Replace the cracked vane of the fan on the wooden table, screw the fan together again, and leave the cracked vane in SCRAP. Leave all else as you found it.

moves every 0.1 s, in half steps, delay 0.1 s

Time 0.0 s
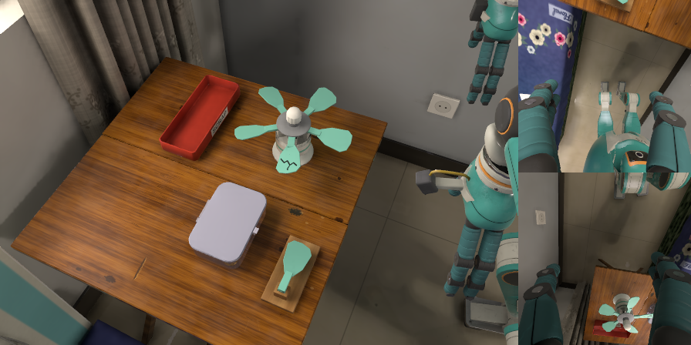C555 R591648405501600501480501402126t500425646i512574647m488574647e631608465 L558638316500600500521500598126t500575645i512426647m488426647e559591242

hold
B504499501
B514495504
B527491508
B540487512
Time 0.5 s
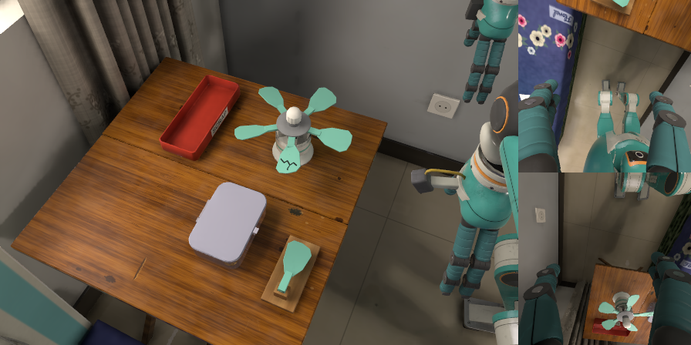C555 R588648406500600501481501402126t500425646i512574647m488574647e628608466 L555638317499600501520499598126t500575645i512426647m488426647e557591243

B550484515
B555483517
B556482517
B553483516
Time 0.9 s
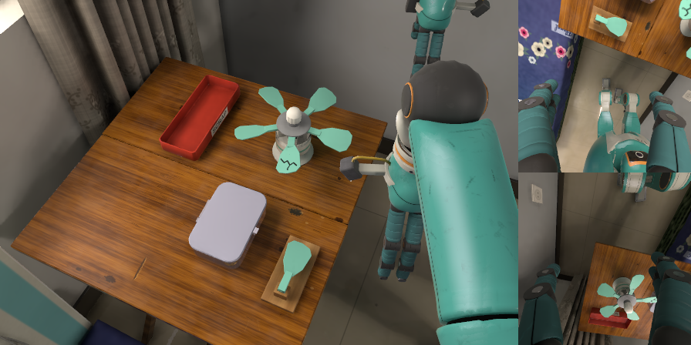C555 R563648414501600501486501401126t500425646i512574647m488574647e603608475 L534638323500600501515500599126t500575645i512426647m488426647e542591248

B548485515
B539488512
B527491508
B513495504
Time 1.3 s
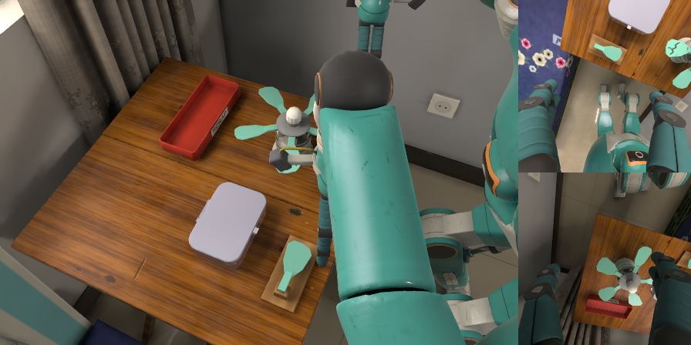C555 R540648419501600501490501401126t500425646i512574647m488574647e576608482 L516638328500600500511500599126t500575645i512426647m488426647e526591253

hold
hold
hold
hold
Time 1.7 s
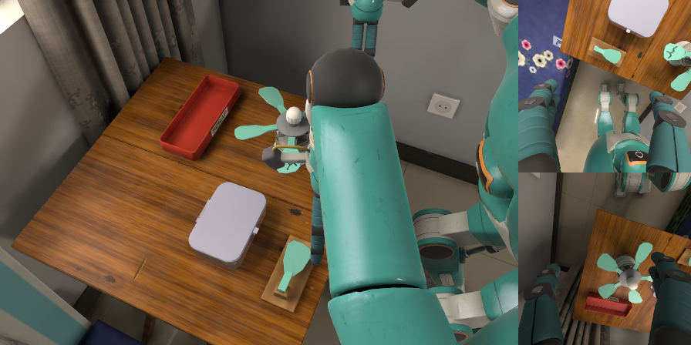C555 R540648420501600501490501400126t500425646i512574647m488574647e572608484 L515638328500600501511500599126t500575645i512426647m488426647e523591254

hold
hold
R500500498500504500500t500501500i500499500m500499500 L502502502502502500500t500499500i500501500m500501500
R489502495500526500500t500509500i500491500m500491500 L508508513510512503500t500491500i500509500m500509500
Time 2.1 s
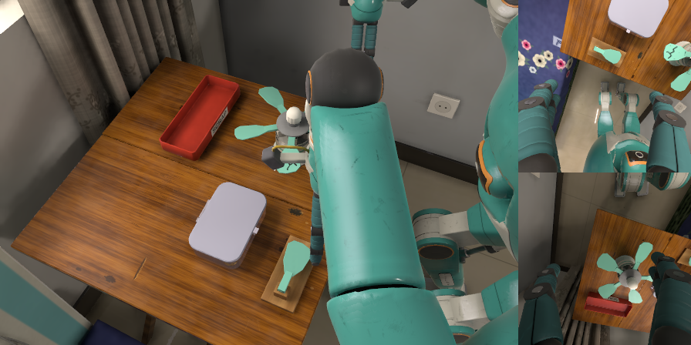C555 R539648420501600501490501401126t500425646i512574647m488574647e572608484 L515638328500600501511499599126t500575645i512426647m488426647e524591254

R479506490500550500500t500512500i500488500m500488500 L515518526521526506500t500488500i500512500m500512500
R474508487500564500500t500511499i500489499m500489499 L525530542533542506500t500489500i500511500m500511500
R474510485500568500500t500508499i500490499m500490499 L532540555543554507500t500495500i500499500m500499500
R474512485498570500500t500506500i500489500m500489500 L533548559549558509500t500493502i500506501m500506501
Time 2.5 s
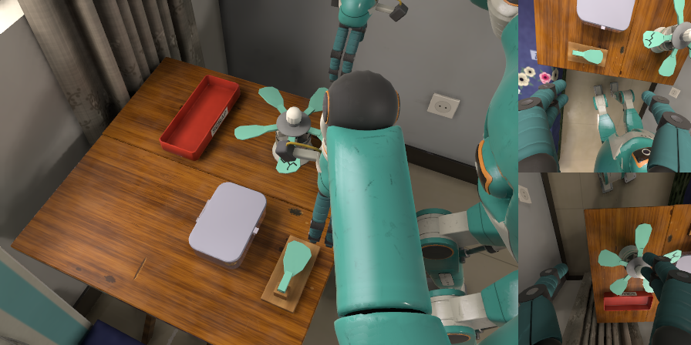C555 R535650417501600501453501412105t500438645i512560647m488560647e568610482 L519643336499598520535482592107t500563646i512438647m488438647e524595251

R474512485498572500500t500506500i500488500m500488500 L529554559553558506500t500503500i500503500m500503500
R472512485500572500500t500506500i500488500m500488500 L525566560555556504500t500500499i500503499m500503499e512578464
R472512485500572500500t500507500i500488500m500488500 L519578562557550504500t500499498i500501499m500501499e509590477
R474512487500572500500t500508500i500488500m500488500 L515590563553538506500t500490501i500506501m500506501e507602487
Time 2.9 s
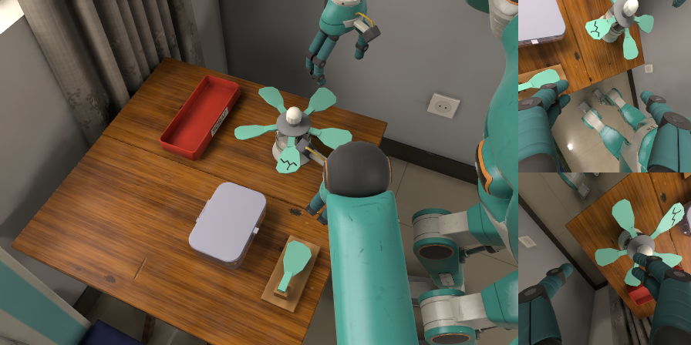C555 R529652414501600500414501449084t500446646i512546646m488546646e561613479 L526656350511583555569454556104t500562646i512441647m488441647e526610244

R474512487500572500500t500509500i500488500m500488500 L509598559549522511500t500475501i500519501m500519501e509602495
R479512488498562500500t500509500i500488500m500488500 L503592544540504520500t500498500i500503500m500503500e515578492
R481510490498552500500t500509500i500495500m500495500 L501578530531492529500t500508499i500494499m500494499e523574489
R483508490500548500500t500509500i500495500m500495500 L503566526528486531500e539602488
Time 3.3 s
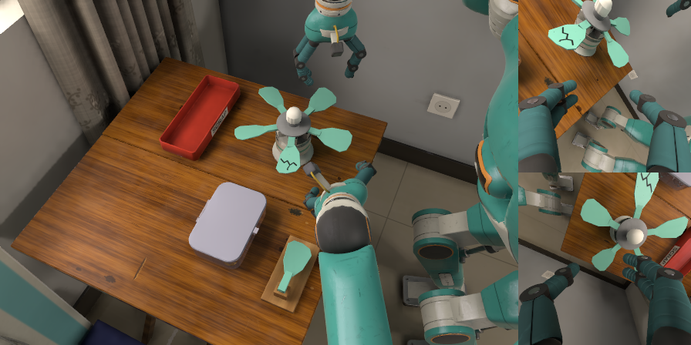C555 R523655411501600500400501497059t500456646i512532647m488532647e557614476 L527674362511562578581449529082t500549647i512450648m488450648e528630242

R483508490500546500500t500511500 L502556520526482533500e559626489
R483510490500546500500t500503500i500496500m500496500 L499546512524480538500t500502499e579632489
R485510492500544500500t500501500i500499500m500499500 L499538510523480540500
R485508492500544500500t500503500i500498500m500498500 L499534508519480540500
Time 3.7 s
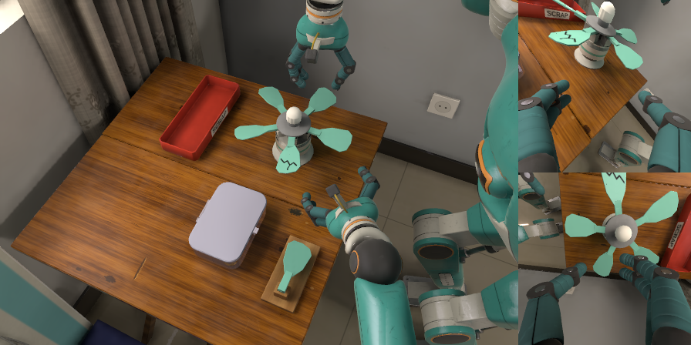C555 R520657409501600500405501532047t500465646i512529647m488529647e554615474 L527685366486544589588465531099t500558646i512442647m488442647e540655240

R485508492500544500500t500516496i500489497m500489497 L501530508517482540500e625620516
R485510492500544500500t500505500i500501500m500501500 L501530508517482542500e661626534
R483512490500550500500 L494530519517482540500e666618560
R479514488500560500500i500506501m500506501 L482528538514484537500e635594588
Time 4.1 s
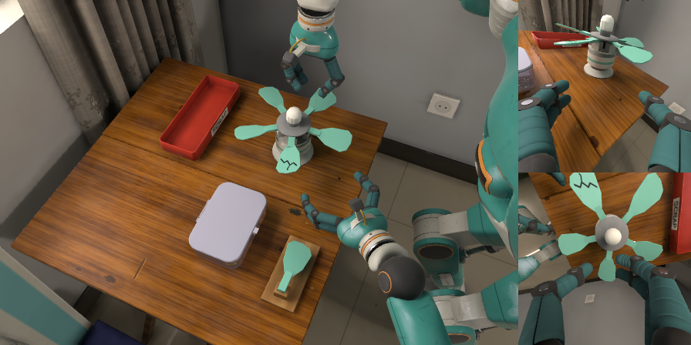C555 R516659407501600500422501562035t500473645i512525646m488525646e551616472 L526691369463524590591488540100t500559645i512442647m488442647e567681244

R477516489500568500500 L467522562509488527500e576570608
R476518487500572500500 L455512587e522552622
R476520487500572500500 L456504589e495536617
R477518489500572500500 L464502572500500500500e492522593
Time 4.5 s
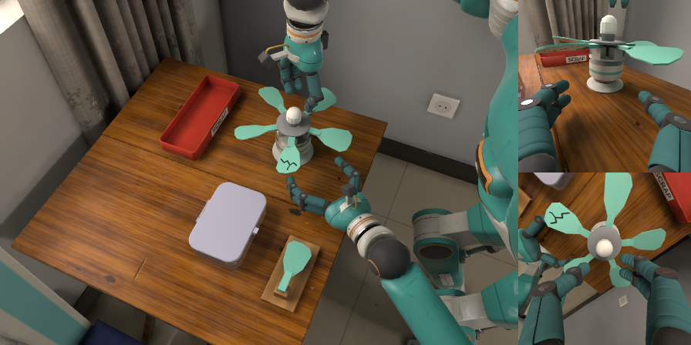C555 R511663404500600500463500593042t500470646i512529646m488529646e547618469 L518694384454512588589500547100t500559645i512442647m488442647e585698266

R483514490500556500500 L479502545e497512559
R491508495500526500500 L492500519e501504526
Le503500506
hold
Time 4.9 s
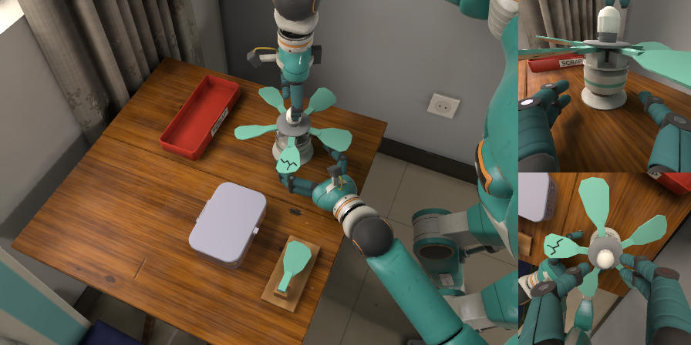C555 R508665403500600500494500600042t500470646i512529646m488529646e545620466 L514694392454512588588500547100t500559645i512442647m488442647e583701280

hold
hold
R502514502500524500500 L490494519t500495500i500504500m500504500e497502527
R502528502500542500500 L478490539e494504553
R502536502500530500500 L475490547t500498500i500501500m500501500e493502565
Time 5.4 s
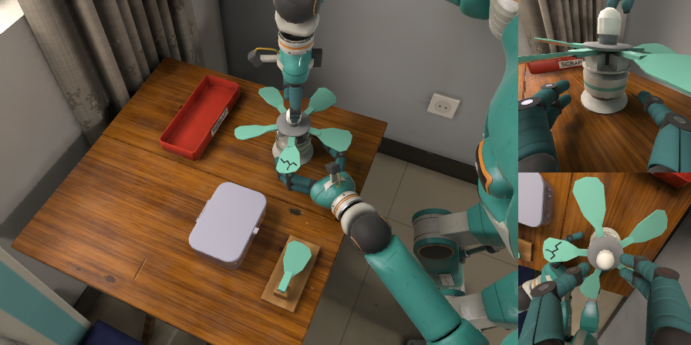C555 R508667403500600500506500600042t500470646i512529646m488529646e545620467 L512693395454512588588500547096t500556645i512444647m488444647e583701282

R502532502 L477490543t500491501i500506501m500506501e495500561
R500520500 L487494526t500499500i500502500m500502500e498500536
L497498508t500494500i500507500m500507500e499500512
L500500500t500485500i500514500m500514500e502500502
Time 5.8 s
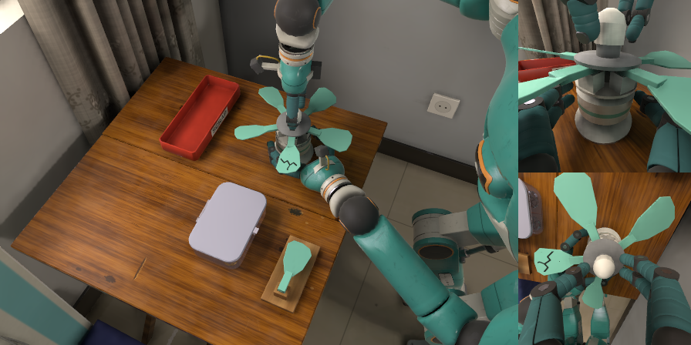C555 R509673403500600500515500599042t500470646i512529646m488529646e546623467 L509692402454512588588500547086t500551646i512448647m488448647e582701294

Lt500503500i500498500m500498500
hold
Lt500510499m500492499
Lt500504499
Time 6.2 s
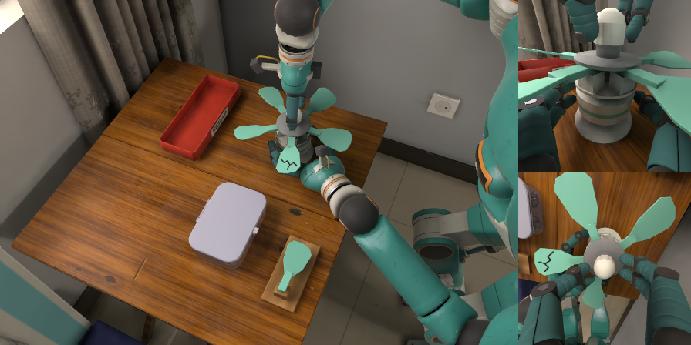C555 R509673403500600500515500599042t500470646i512529646m488529646e546623467 L509692402454512588588500547086t500552646i512449647m488449647e582701294

Rt500505500i500495500m500495500 Lt500491500i500508500m500508500
R496500498 Lt500484500i500511499m500512500
R496500496t500505500 Lt500487500i500511499m500512500
R498500498t500505500i500495500m500495500 Lt500504500i500499500m500499500
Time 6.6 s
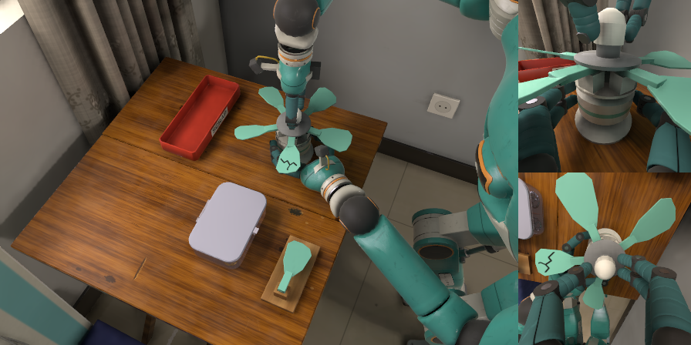C555 R508673403500600500515500599034t500474646i512525646m488525646e546623467 L509692402454512588588500547073t500545646i512455647m488455647e582701294

Rt500505500 Lt500491500i500508500m500508500
Rt500505500i500495500m500495500 Lt500475496i500519498m500520498
Rt500505500i500495500m500495500 Lt500464491i500528495m500529495
Rt500501500m500499500
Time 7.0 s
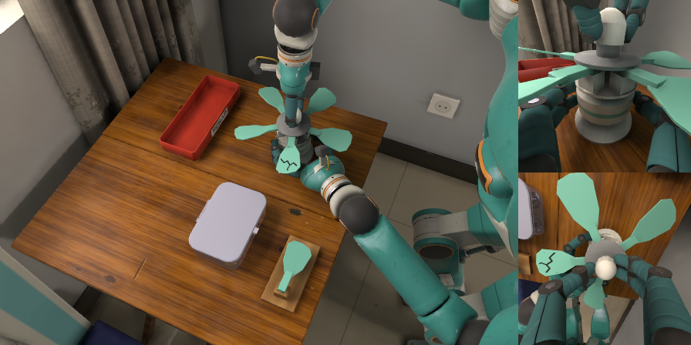C555 R508673403500600500515500599024t500480646i512520646m488521647e545623467 L509692402454512588588500547070t500544646i512458647m488457647e582701294

R500500500500490500500i500495500m500501500 Lt500461489i500532493m500533493
R500500500500470500500i500495500
R500500498500458500500t500503499i500499500m500498500
R502500498500454502500t500516494i500491496m500488496
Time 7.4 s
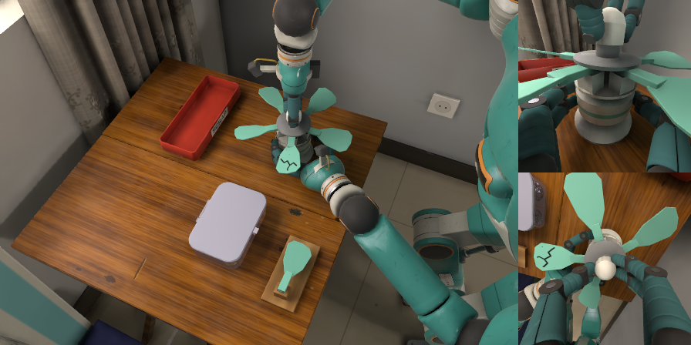C555 R508673403500600500500500600023t500479646i512517647m488522647e545623467 L509692402453512588588500547069t500543645i512458646m488457647e582701294

R502500498500452502500t500526488i500484493m500481493
R502500500500452500500t500522490m500483494
R502500500500452500500t500524488i500482492m500482493
R502500502500452500500t500527486i500480491m500479491
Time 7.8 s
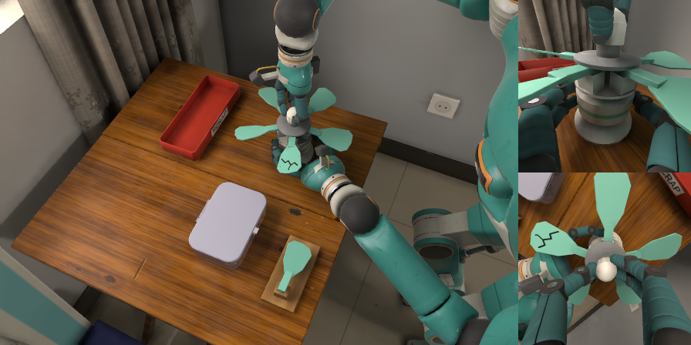C555 R508673402500600500465500594017t500483645i512514646m488520646e545624467 L509692402453512587588500547069t500544645i512458646m488458647e583701294

R502500502500452500500t500529484i500482492m500475490e502492504 L498500500500502500500
R502500502500452500500t500532481i500481491m500472488
R504498502502436500500
R504500502502406500500t500531482 L500502498
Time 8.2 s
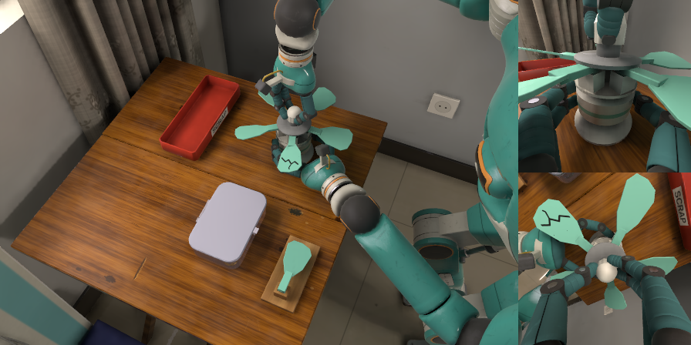C555 R508673402500600500434500575015t500484644i512512645m488520646e545623467 L509692402453512587588501547069t500544645i512458646m488458646e583702295

R504500502500388500500m500472487 L500502498
R504500504500384500500
R502500504500408502500e504494504
R502500504500456500500
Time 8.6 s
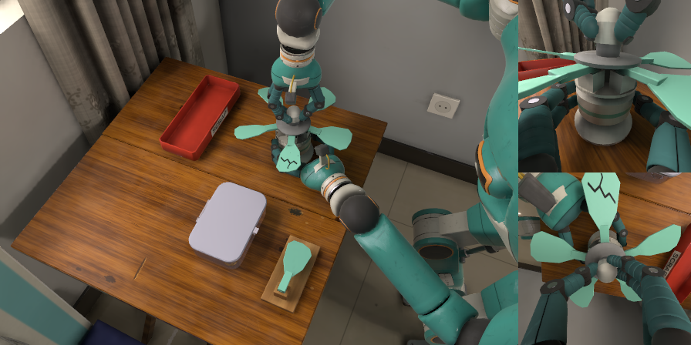C555 R509673402500600500400500505015t500484644i512511644m488520646e546623467 L508692402453512588588500547069t500544645i512458646m488458647e583702295

R500500504502488500500
hold
R500500502
R500500502500474500500
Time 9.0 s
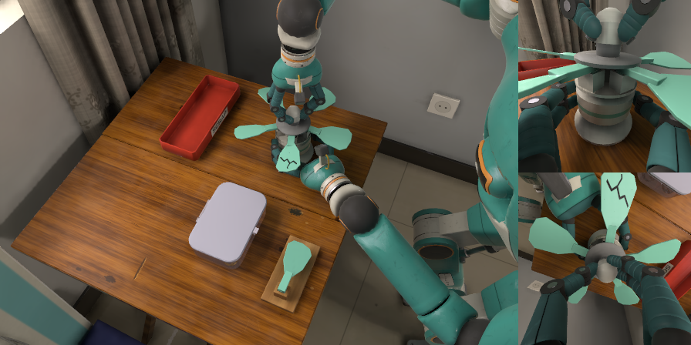C555 R509673402499600500400499493015t500484644i512511644m488520646e546623467 L508692402453512588588500547069t500544645i512458646m488458647e582701294

R500500504500428500500
R501500506502396500500i500483492m500471487
R501500506502386500500
R498500504502384502500e502494504
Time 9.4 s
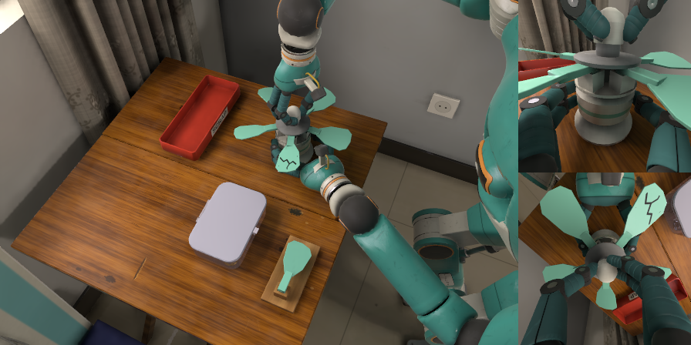C555 R509673403500600500420500440015t500484644i512511644m488520646e546623468 L508692402454512588588500547069t500544645i512458646m488458647e582701294

R496498504502384502500
R496498504502384502500
R494498505500384500500
R494498503502384502500
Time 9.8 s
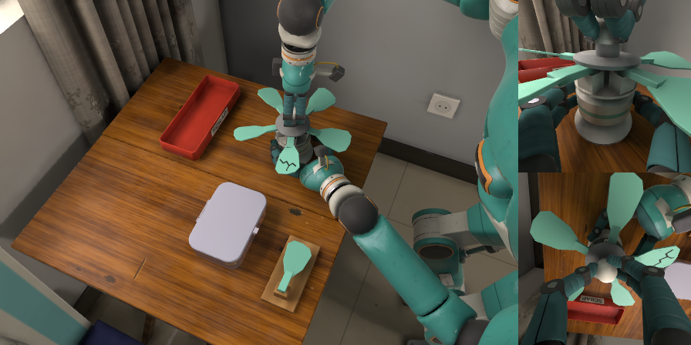C555 R509673404500600500496500400015t500484644i512511644m488520646e547622468 L508692402454512588588499547069t500544645i512458646m488458647e582701294

R494498503502386502500e498494498
R496498500500384502500
R496498498500384502500
R496498498502384502500
